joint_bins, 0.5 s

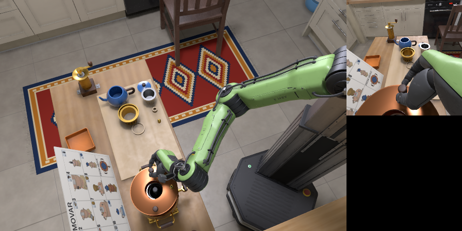R joints 3 43 93 -105 153, 399 -560 285, 41 -40 -82, -81 -57 -12, 8, tips 16 32 123, 15 65 125, 7 45 63, -10 43 56. Torso joints 929. Camera 604 -359 1249, -39 -21 -89, -45 89 -1

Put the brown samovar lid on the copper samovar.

117 132 130 150 113 0 128 128 128 128 128 128 128 128 128 128 128 128 128
